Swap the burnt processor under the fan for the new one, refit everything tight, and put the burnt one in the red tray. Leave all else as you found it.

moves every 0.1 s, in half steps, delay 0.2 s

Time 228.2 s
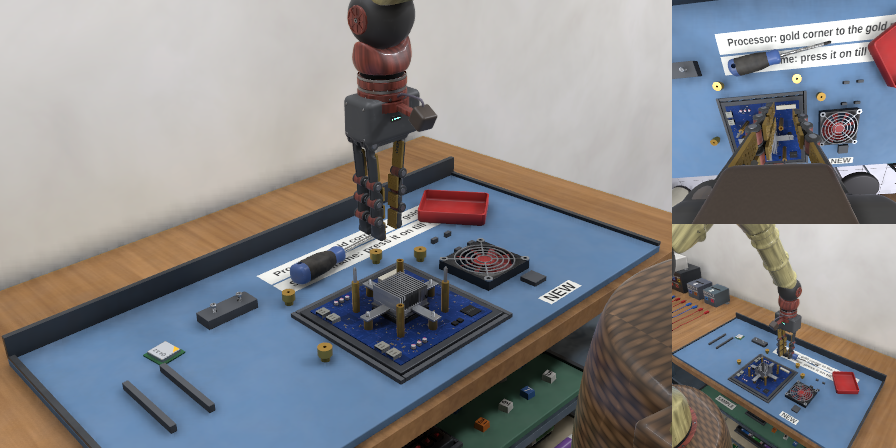C525 R512620500500600501578500563031e556470449

R515504425
R511512449
R508522474497498500500
R504528489
R503518498500498500500
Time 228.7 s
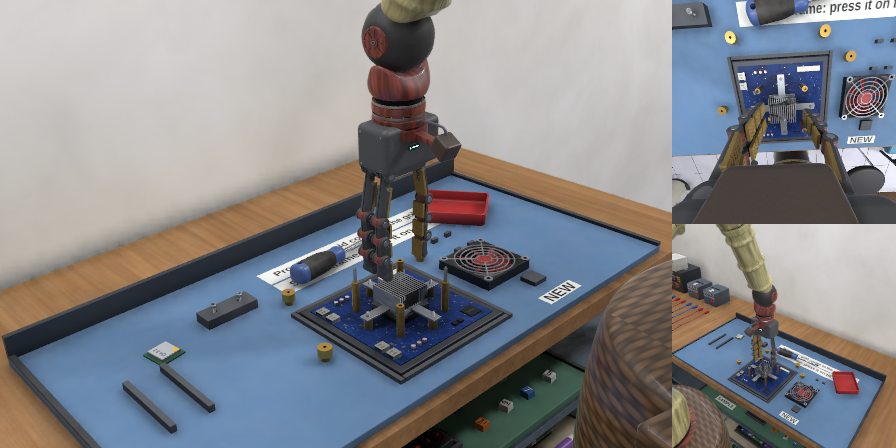C525 R516622479500600500575500566061e557465438

hold
R503496498
hold
R502498499
R500508500
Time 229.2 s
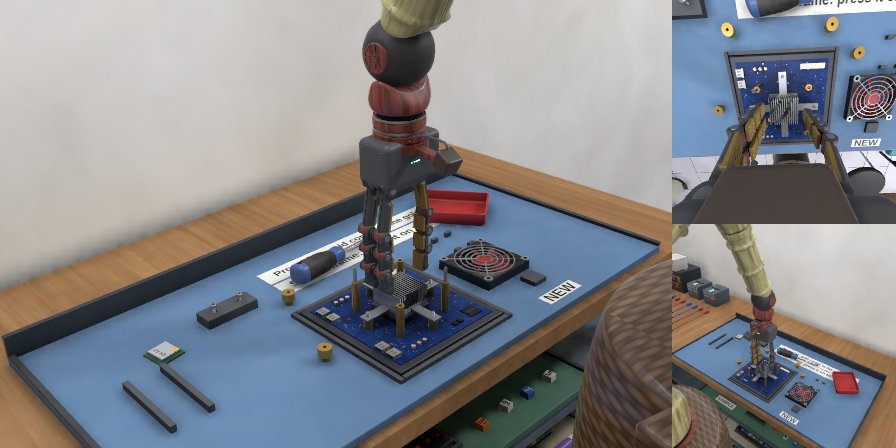C525 R516625479500600500575500567061e556467439

R502518499
R503524500
R503518500
R503510498
hold
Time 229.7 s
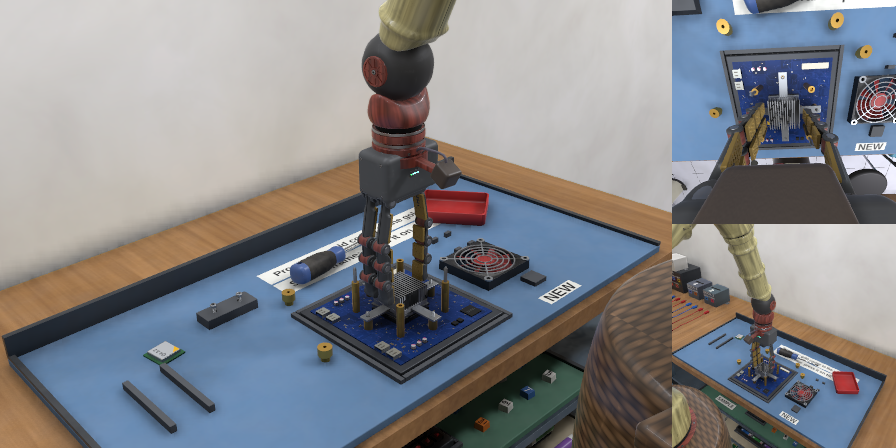C525 R516629479500600500575500567061e554469441

hold
R503496500500500500479
hold
hold
hold
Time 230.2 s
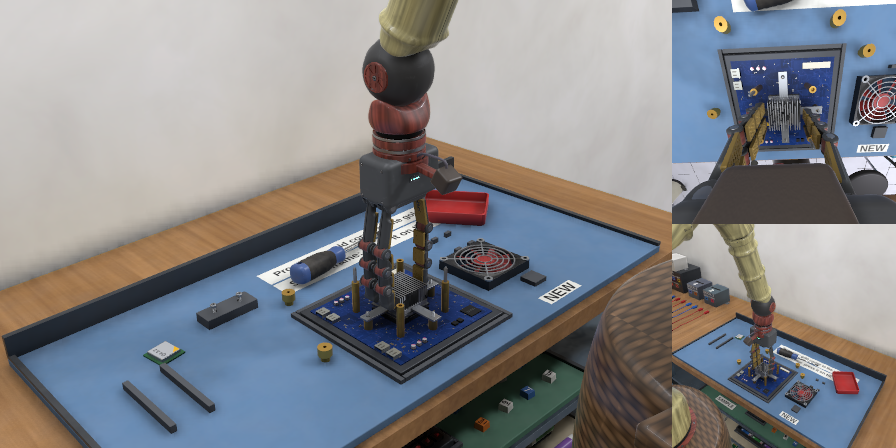C525 R516630479500600500575500567061e553470442

hold
hold
hold
hold
hold
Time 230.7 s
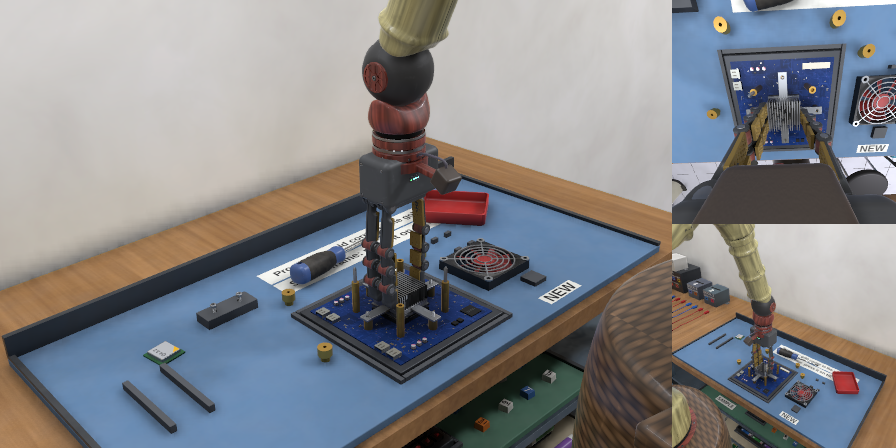C525 R516630479500600500575500567049e553470442

hold
R502472499
R502448499
R503432500
R503434498
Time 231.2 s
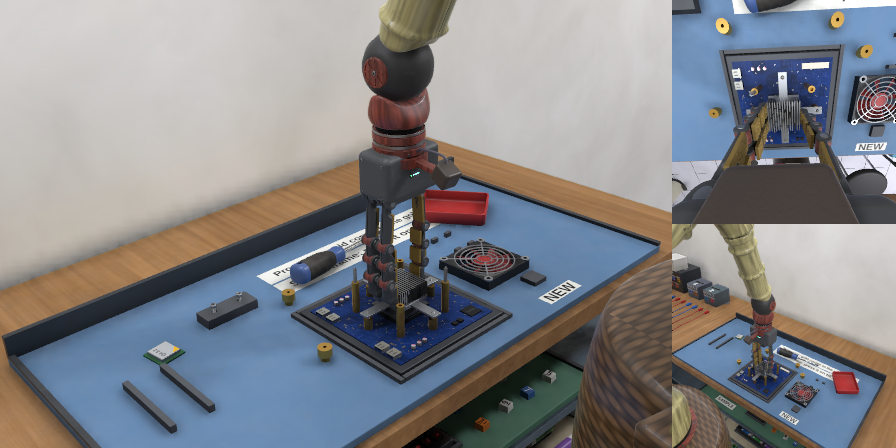C525 R516627479500600500575500567049e554469441

R492448493
R477466487
R453484476
R432492464498500501500
R416496454
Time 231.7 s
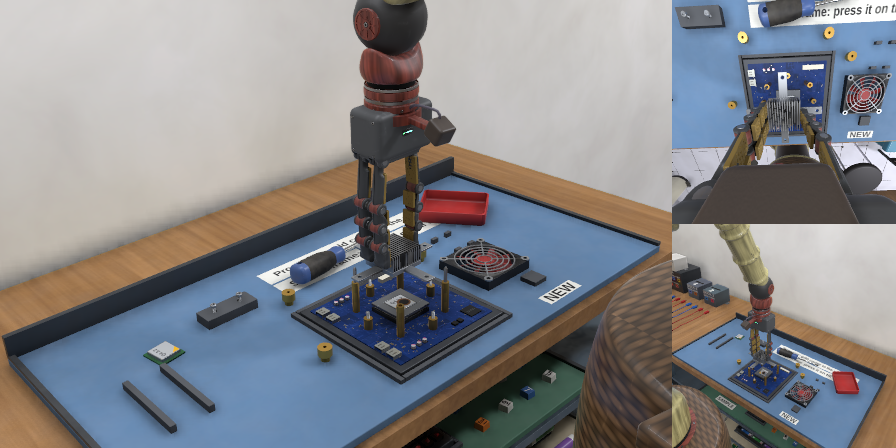C525 R513615477500600500575499566049e559462434

R409496449
R407496449
R408496450
R415496452
R427500458
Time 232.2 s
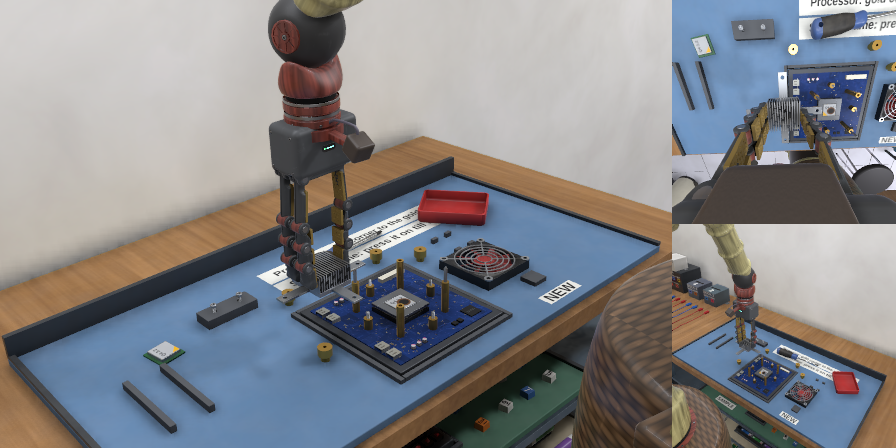C525 R487615464501600500575499566049e545466429

R445514469
R467532480
R485556491
R498572497
R502570499
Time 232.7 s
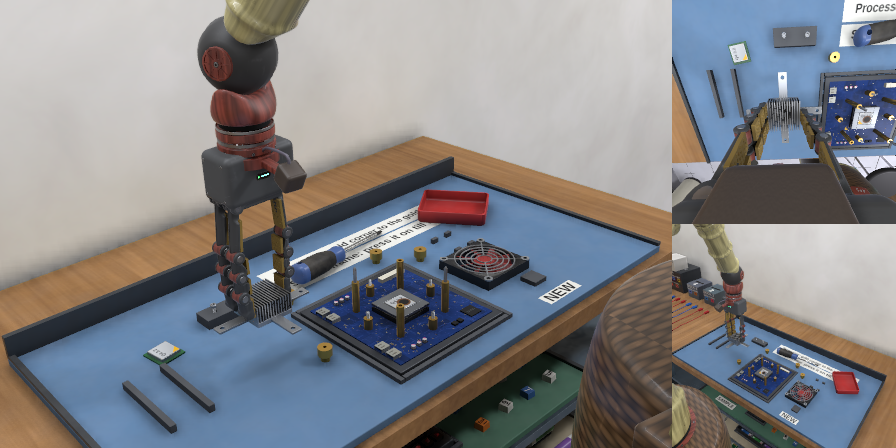C525 R473622456501600500575500566049e535472427

R503554500
R503534500
R503518500
R504506499
hold
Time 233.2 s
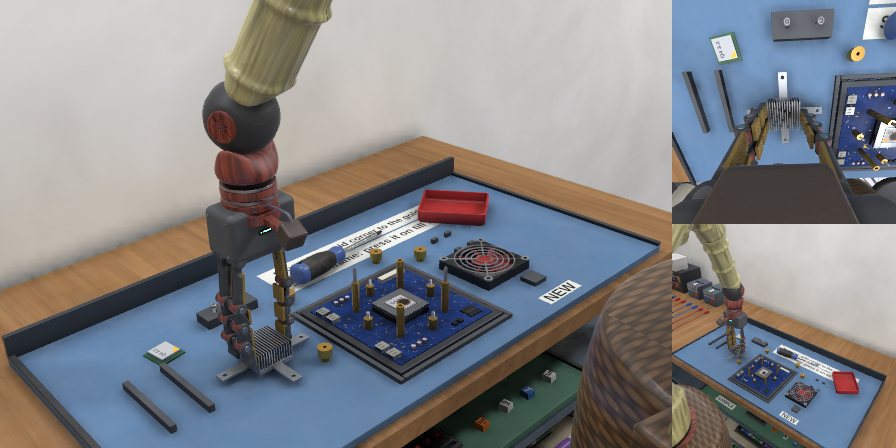C525 R473636456500600500575500566049e529480430

hold
R503498498500500500512
hold
hold
R503498500
hold
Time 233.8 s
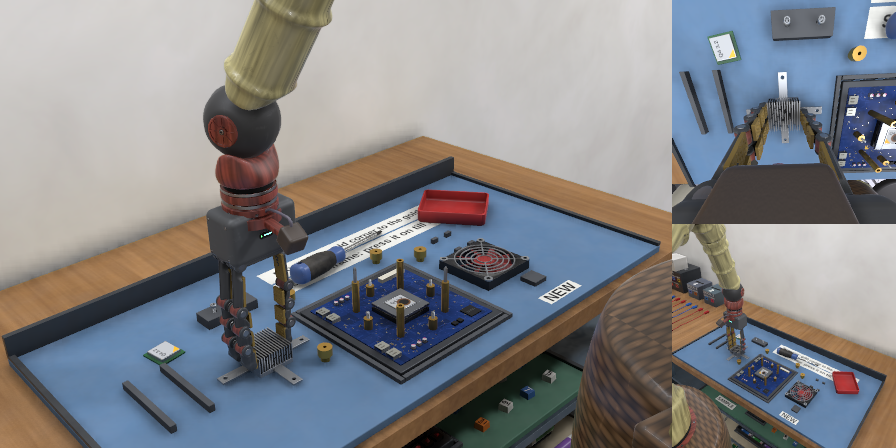C525 R473636456500600500575500566050e528481430

hold
hold
hold
R503474498
R503450498
R503430500
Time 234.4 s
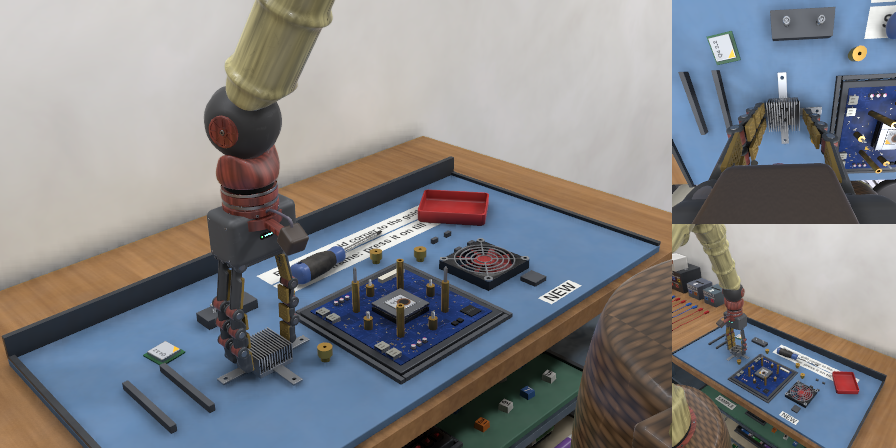C525 R473636457500600500575500566061e528481431

R508430501
R517442509
R532460515
R556478530
R579490540
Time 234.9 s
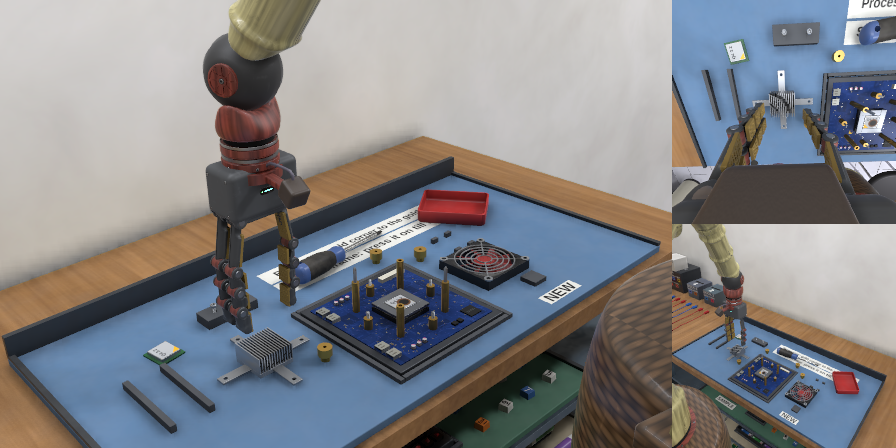C525 R475622457500600500575500567061e536472428

R594496546
R598496548
R599496549
R595496550
R587498544
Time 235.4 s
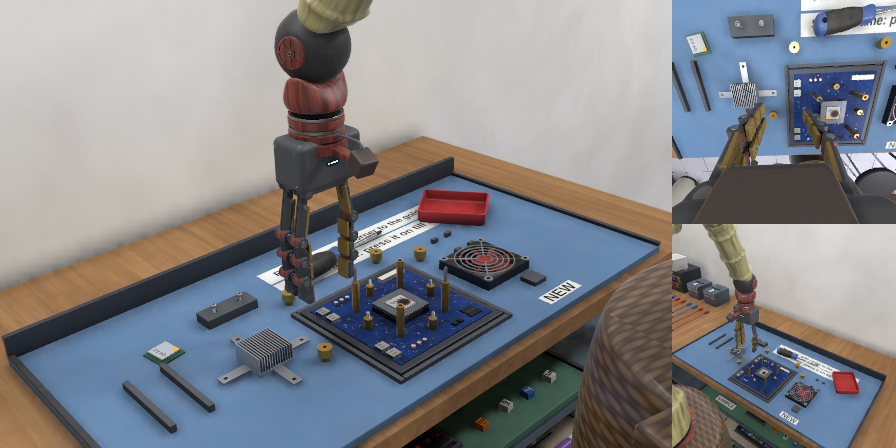C525 R494619467499600499575501566061e548466432

R574502536
R550512525
R529526515
R513540507
R506548501
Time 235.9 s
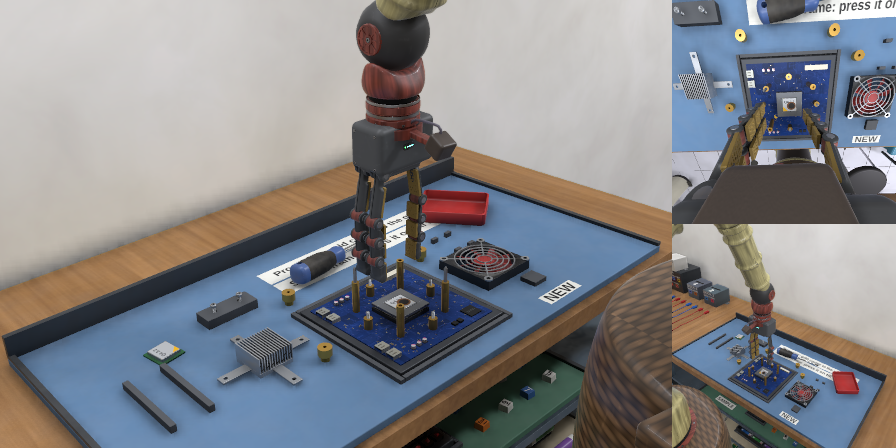C525 R514620478499600499575501566061e558464437

R503540498
R502526499
hold
hold
R503496500
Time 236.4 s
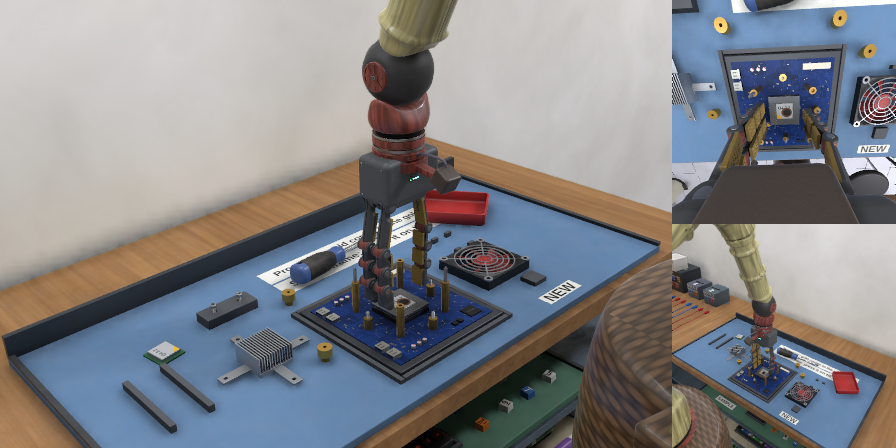C525 R516631479500600500575500566061e553470442

hold
R502500499
R502504499
R503512500
R503514500
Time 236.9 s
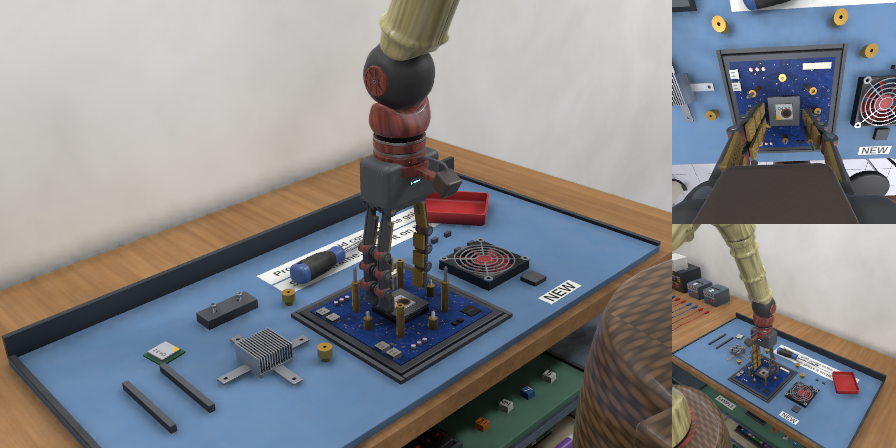C525 R516632479500600500575500566061e553471443

R503512500
R502506499
hold
hold
R504496499500500500473
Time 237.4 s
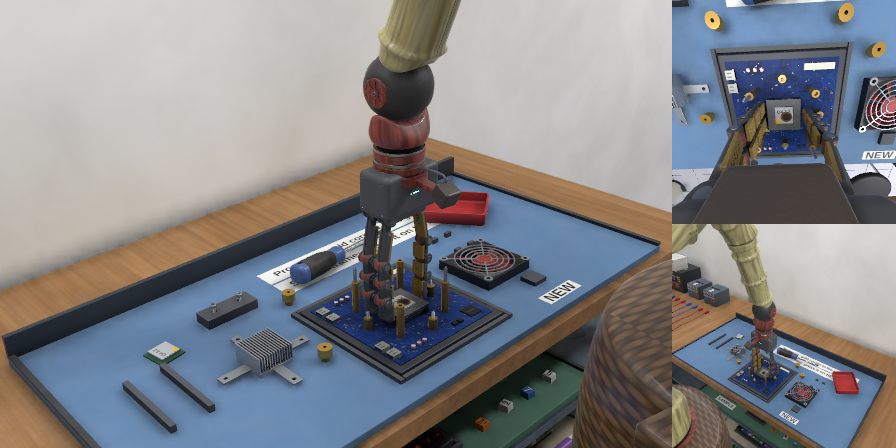C525 R516635479500600500575500566061e551473444

hold
hold
hold
R502498499
hold
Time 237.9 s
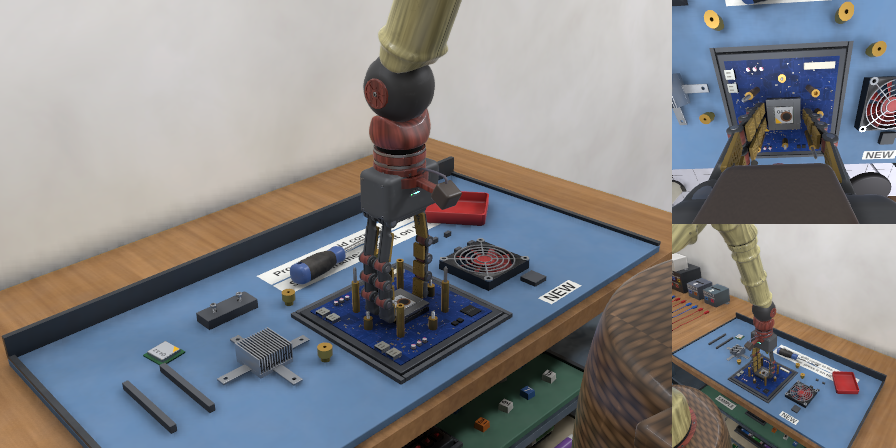C525 R516635479500600500575500566060e551473444

hold
hold
hold
hold
hold
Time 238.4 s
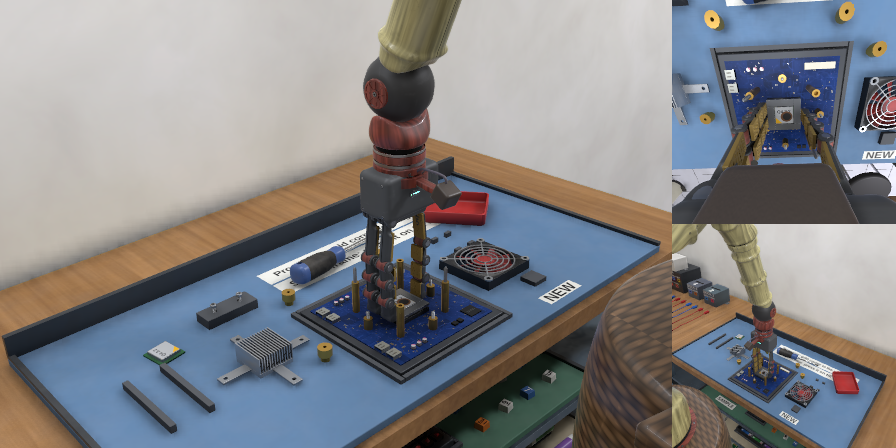C525 R516635479500600500575500566053e551473444

hold
R502492499
R502488499
R502482499
R502478499
R504484499
R503486500
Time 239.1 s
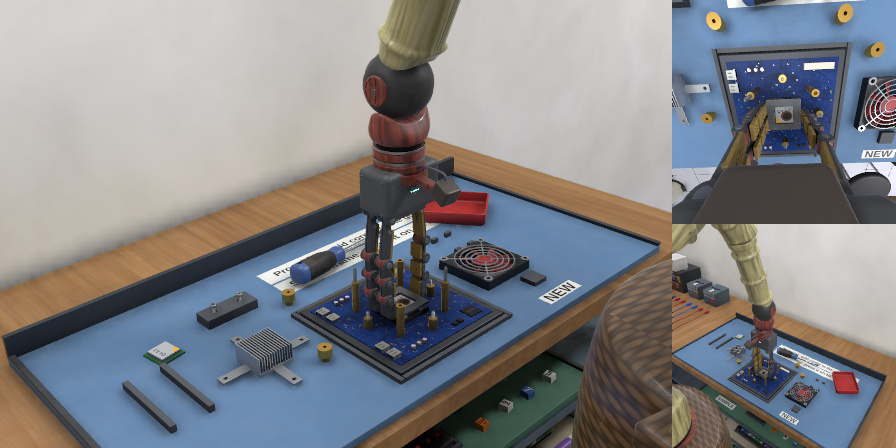C525 R516634479500600500575500566053e552472443

R503486500
R502486499
Re494492505
hold
R503498500
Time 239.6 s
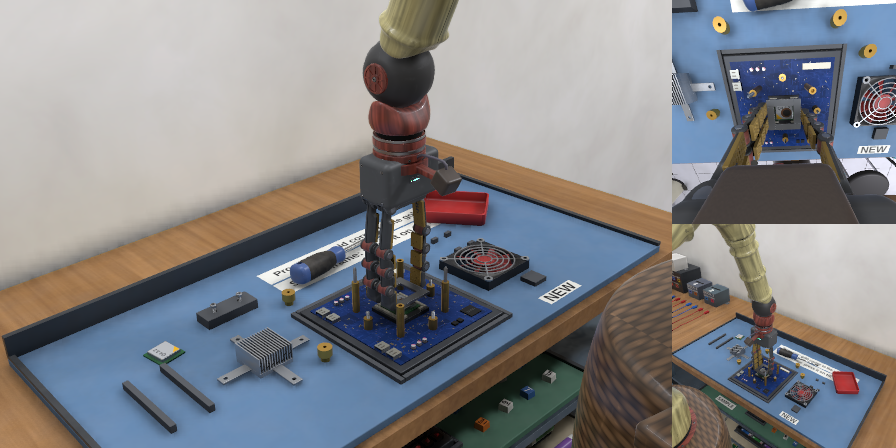C525 R516631479500600500575500566053e553470442

R503496500
R504492499
R503472498
R502452499
R501446494
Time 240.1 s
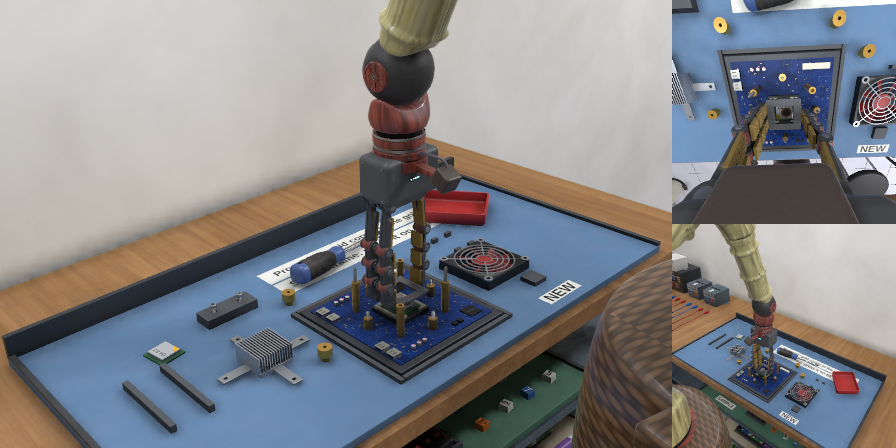C525 R516630479500600500575500566053e553470442

R497452487
R487468470
R477484447
R467496422
R459496408
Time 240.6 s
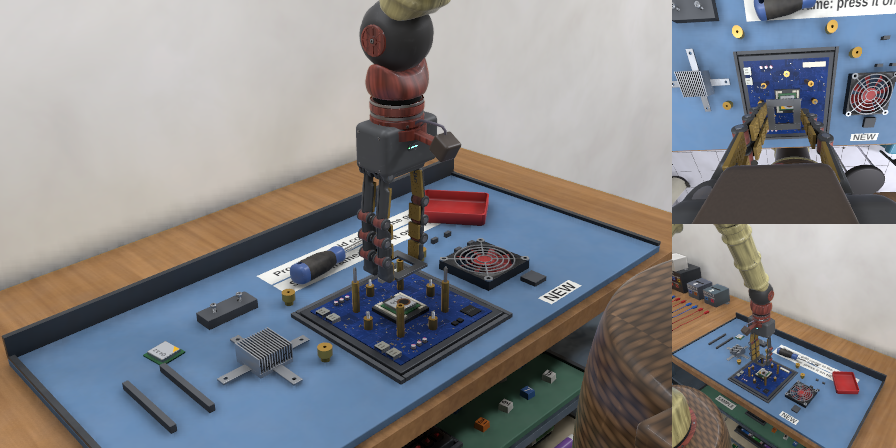C525 R514619474500600500575500566053e557463434

R457496402
R457496402
R459498408
R464502419
R475514438
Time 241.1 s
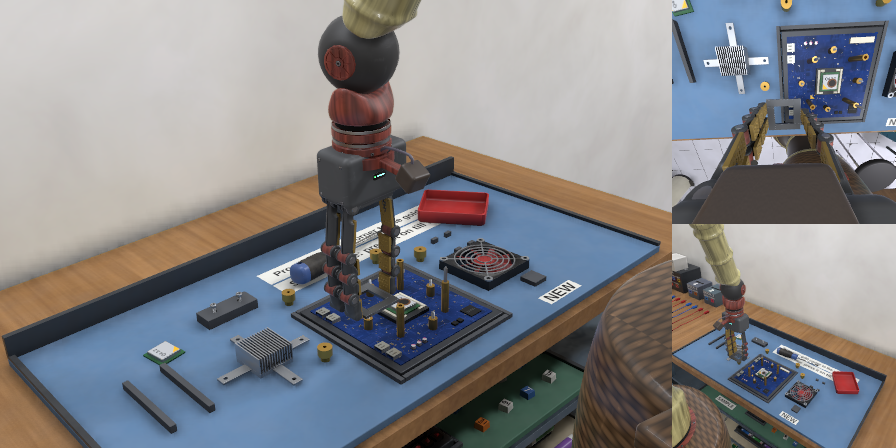C525 R504619453501600501575499566053e553461424

R484528459
R491554479
R498572491
R503570498
R503554500
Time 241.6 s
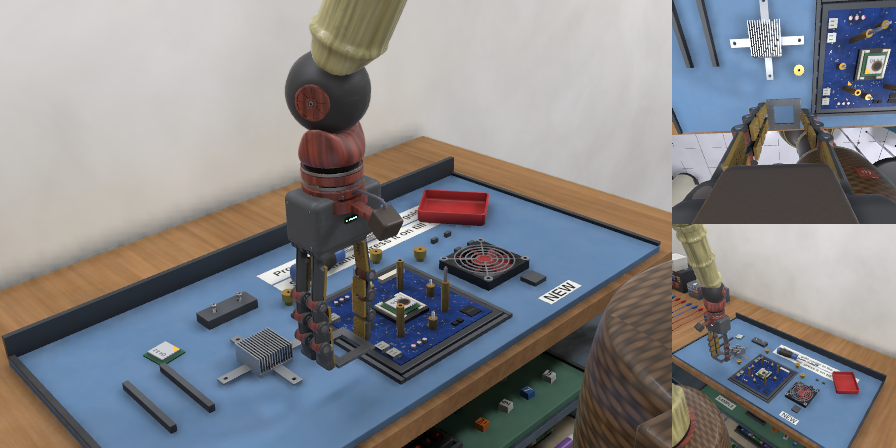C525 R497626439501600500575499566053e545465419

R503534500
R503520498
hold
R503500500
R503500500
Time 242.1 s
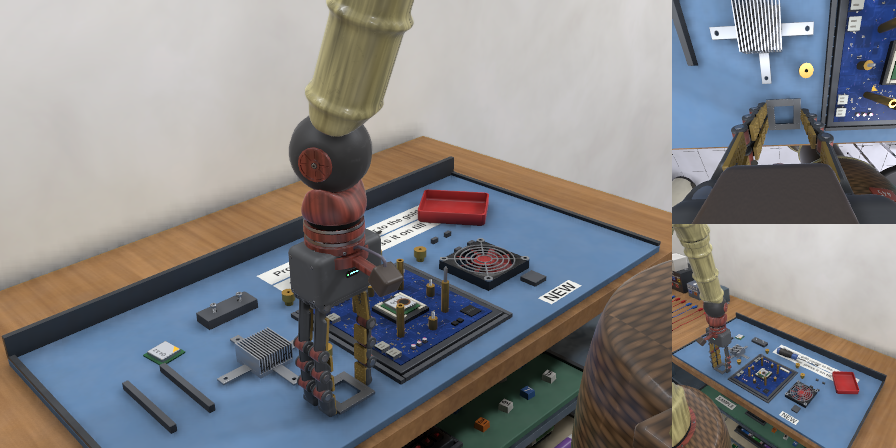C525 R497640438500600500575500566053e537474422

hold
R503500500501500502510
R503500500501500502509
hold
hold
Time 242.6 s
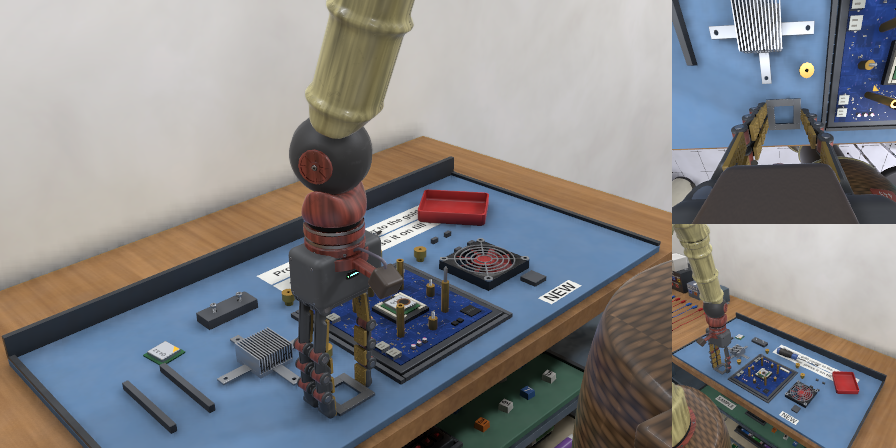C525 R497640438500600500575500566053e536474422

R503500500500500500500
hold
hold
R502498499
hold
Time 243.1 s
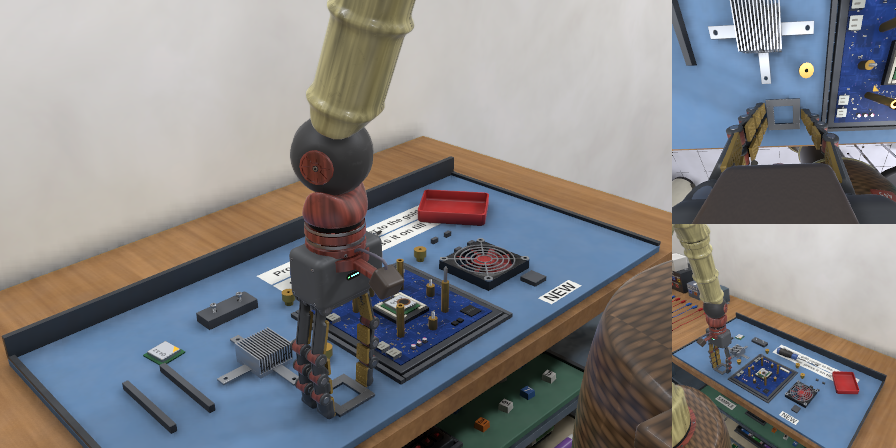C525 R497640438500600500575500566061e536474423

hold
R502486499
R502470499
R503444500
R506424501
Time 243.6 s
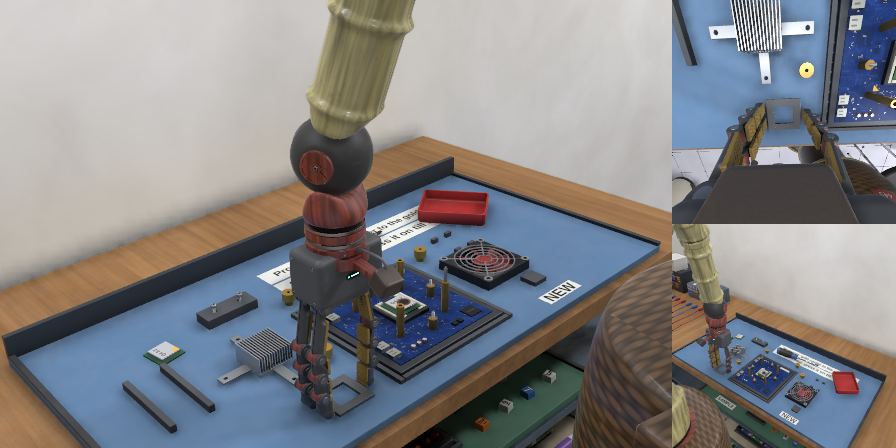C525 R497639438500600500575500566062e537474422

R506420505
R509430511500500500476
R517454532
R526472556
R540490578
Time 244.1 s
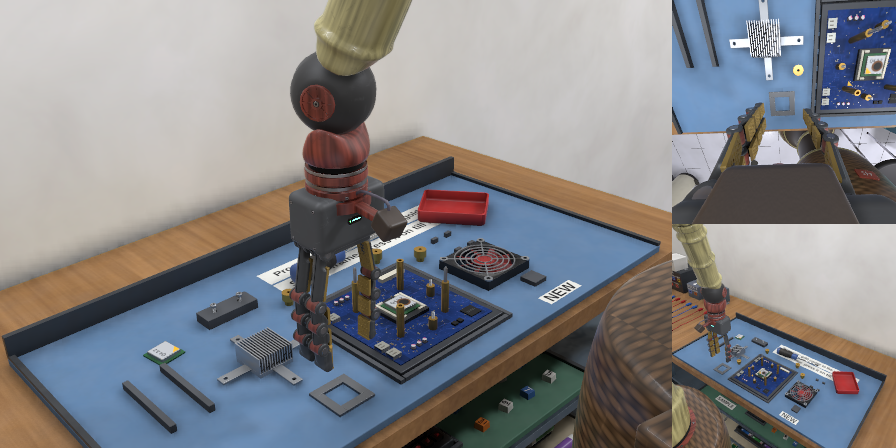C525 R498621440499600500575500567062e550462419

R547494596
R551496602
R551496602
R548498592
R541500579
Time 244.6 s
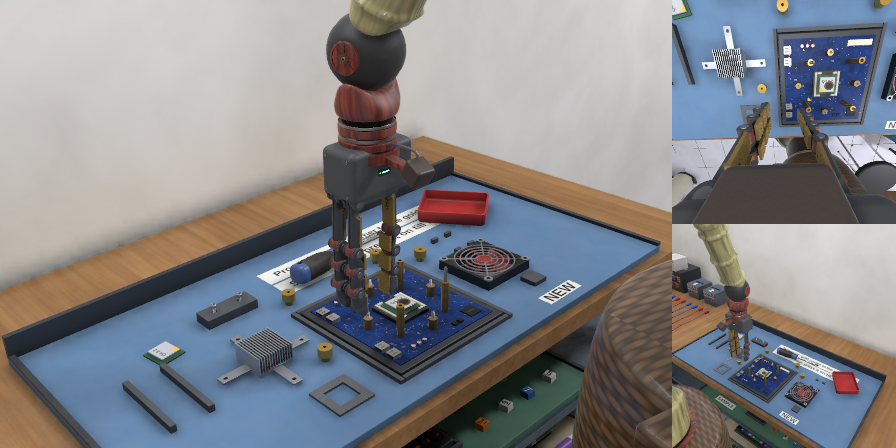C525 R507619460499600499575501566039e555462428

R529510556
R517524535
R508542514
R502550503
R502542499
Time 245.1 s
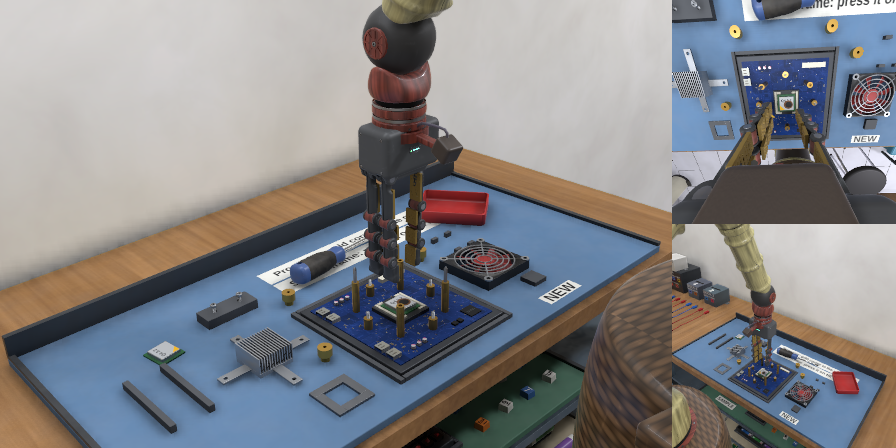C525 R516622478499600499575501566038e557465438

R503526498
R504510499
R504500499
hold
hold
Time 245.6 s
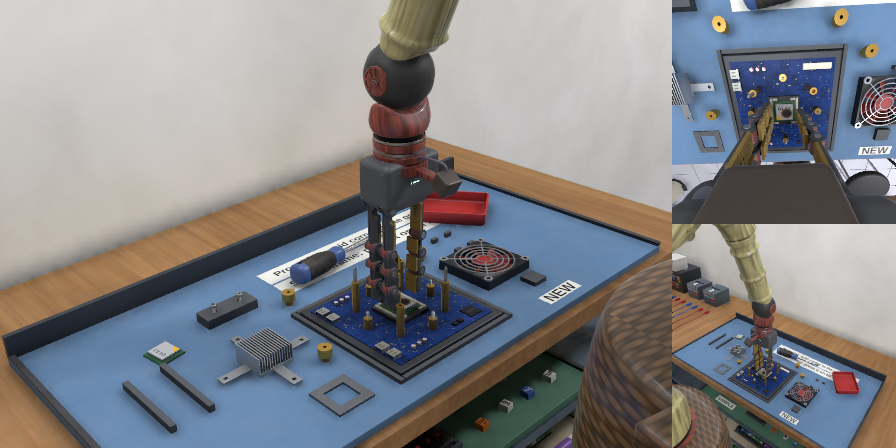C525 R516632479500600500575500566038e553470443

R502504499
R502510499
R502514499
R500512500
R502508499
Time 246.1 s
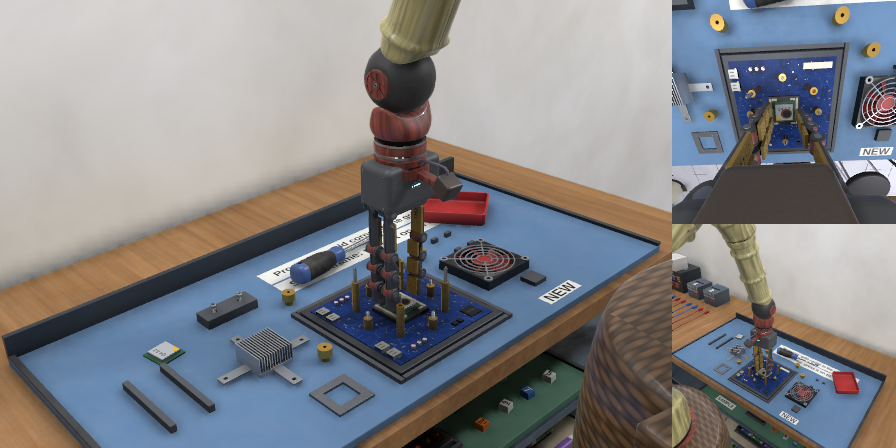C525 R516633479500600500575500566038e552472444

hold
hold
R504498499500500500490
R504498499500500500490
R504498499500500500490
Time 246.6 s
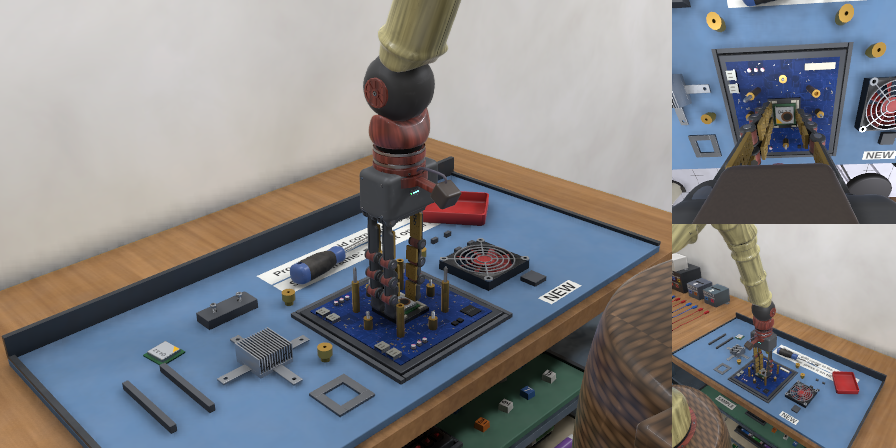C525 R516635479500600500575500566038e551473444

hold
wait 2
R502498499500500500487
hold
hold
R502498499500500500492
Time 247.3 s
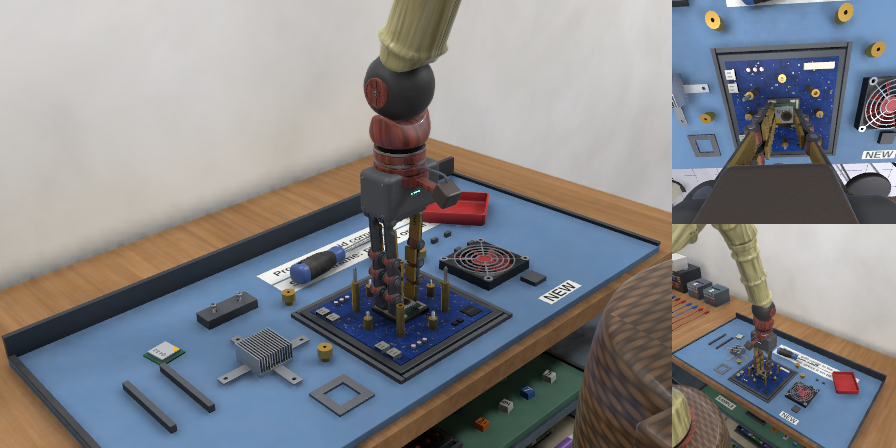C525 R516635479500600500575500566030e551473444

hold
hold
hold
hold
hold
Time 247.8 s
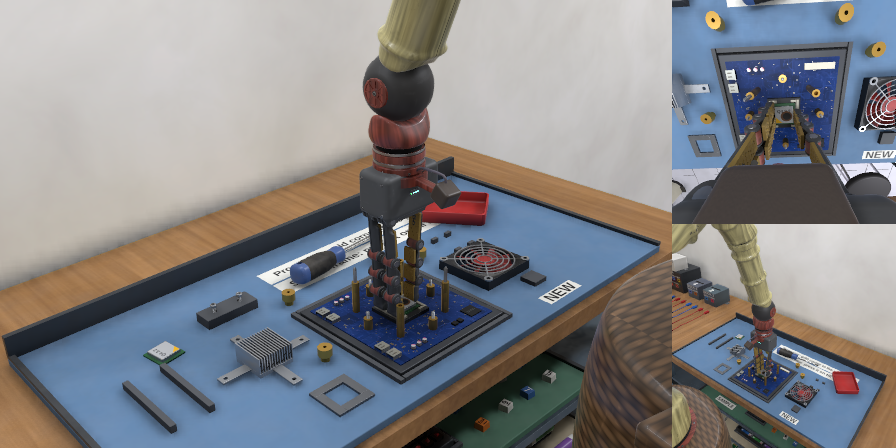C525 R516635479500600500575500566029e551473444

hold
R504488499
R504476499
R502450499500494500500
R502432499500490500500
R502430503500490500500
R507444509500490500500
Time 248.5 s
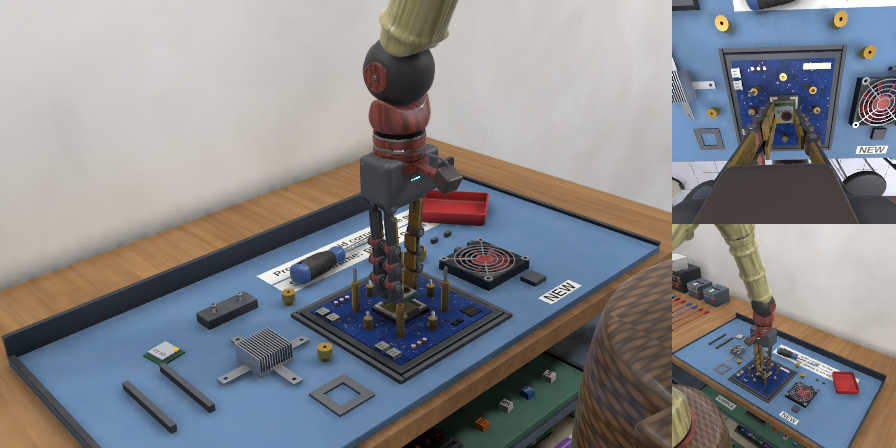C525 R516628479500600500573500569029e553470442

R513466530500490500500
R519482554500488500500
R528494575500486500500
R533496591500484500500
R538496597502484499500
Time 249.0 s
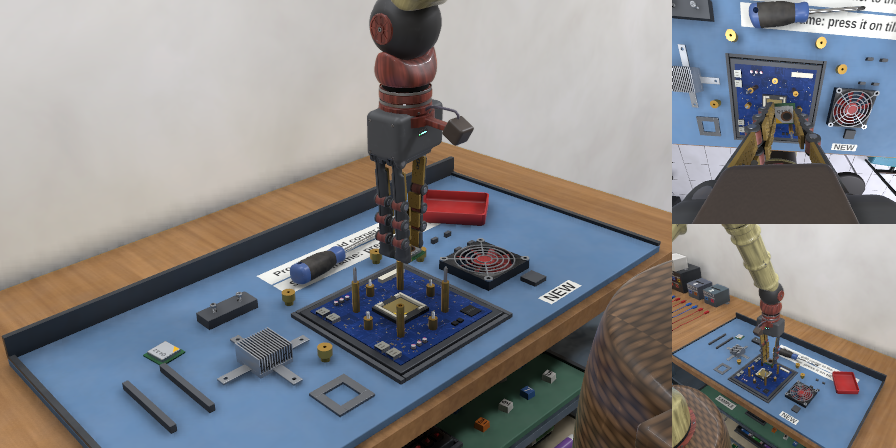C525 R519619487500600500565501576029e560464440

R539496602502484499500
R540496600502482499500
R539498602503482500500
R539496602503482500500
R537496600503482500500
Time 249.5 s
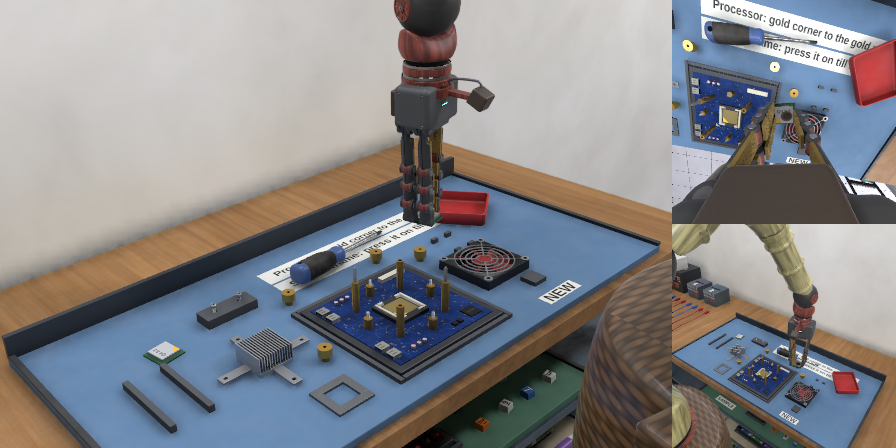C525 R528619513500600499553501585029e563469453

R537496600504482499500
R537498600503484498500
R536498599502484499500
R535498594503484500500
R531502579503484500500
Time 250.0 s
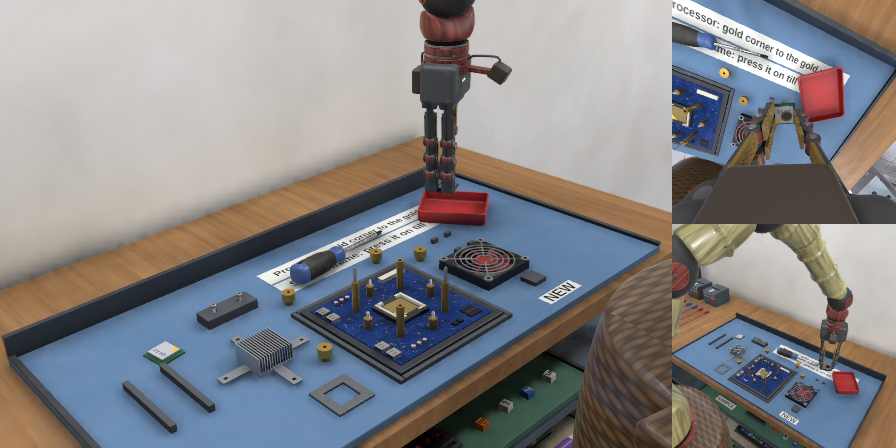C525 R537619540500600499539501592029e567477467

R524510560503486500500
R514530537502488499500
R508546519502488499500
R502548506502490499500
R500536500501494502500
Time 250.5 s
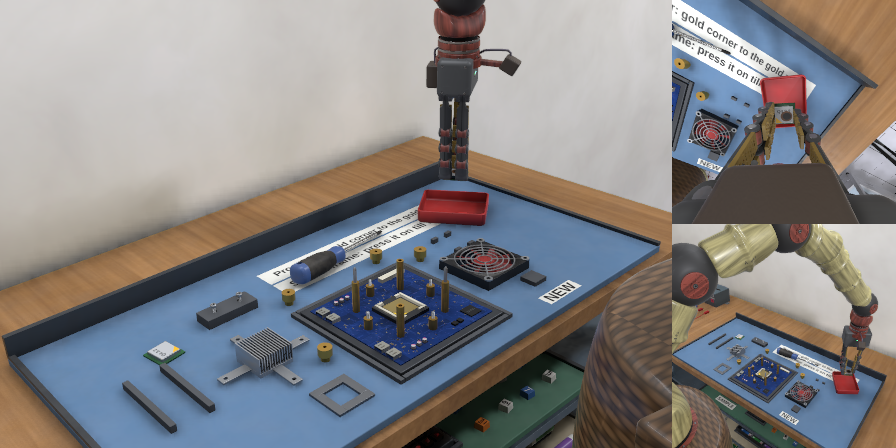C525 R544624557500600499526501597029e570486479

R500518497
hold
hold
hold
hold
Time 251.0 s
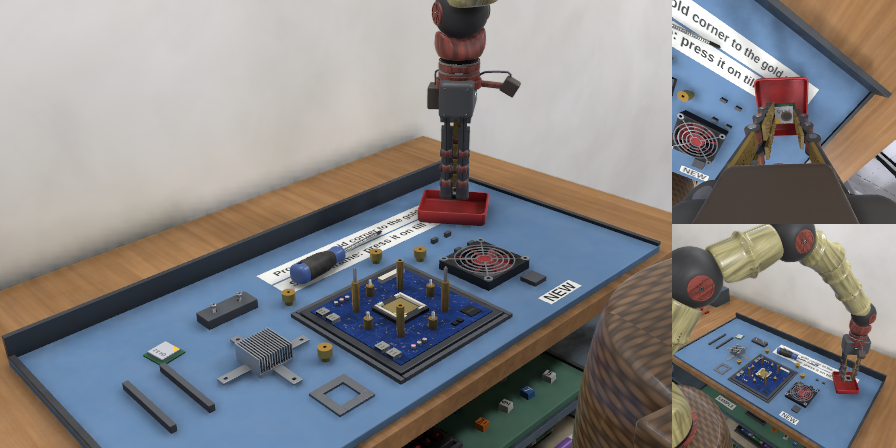C525 R544631558499600500522500597029e569491482

hold
R499496496
hold
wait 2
R500512497
R500524497
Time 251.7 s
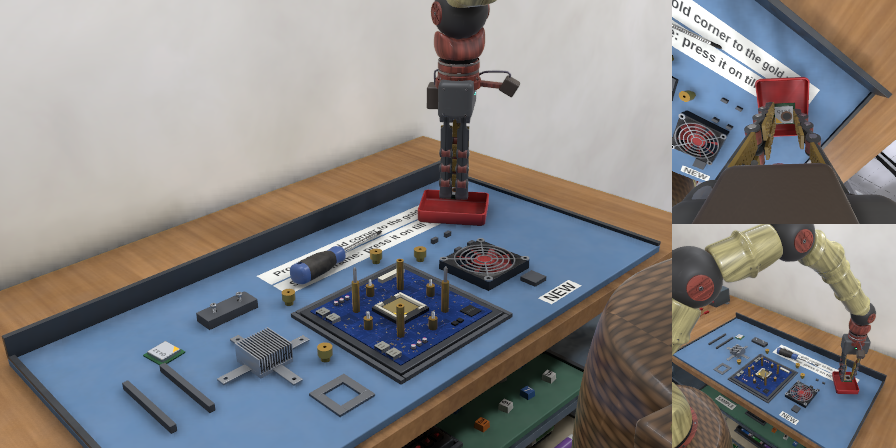C525 R543631557500600500522500597029e569491482

R499528496
R499520498
R502516496
R502510496
hold
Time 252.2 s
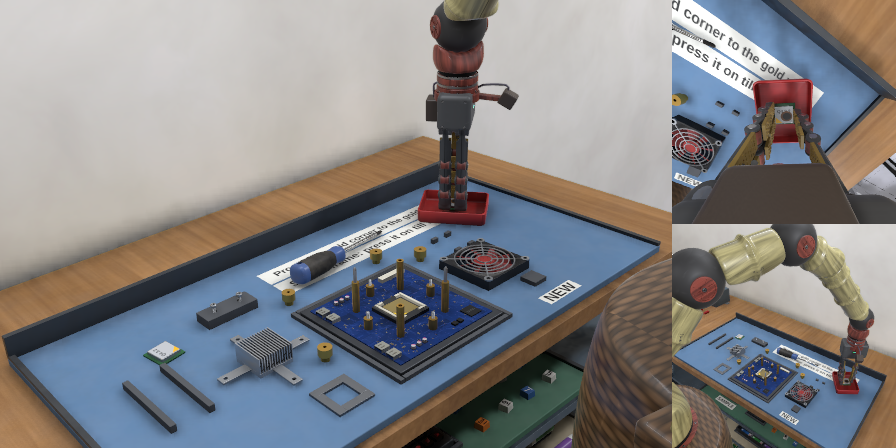C525 R543636557500600500522501597029e568495484

hold
hold
R500498500
R502500499
hold
hold
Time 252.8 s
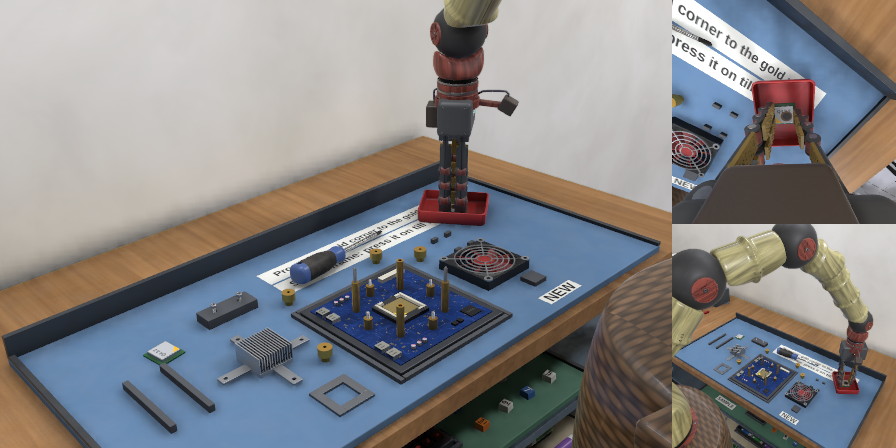C525 R543638557499600500522500597029e568496485

R502500499502500499511
hold
hold
R500500497500500500500
hold
hold
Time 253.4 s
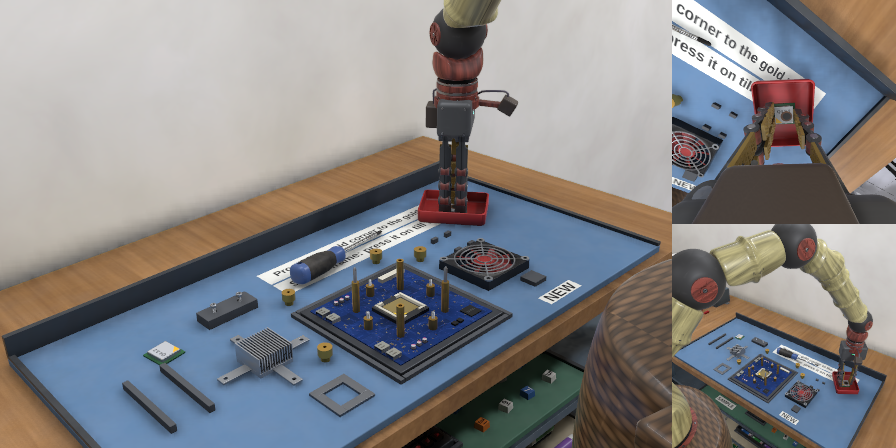C525 R543638557500600500522500597033e568496485

hold
hold
R502474496
R502450496500498500500
R502428499501486502500
R501428494500472500500
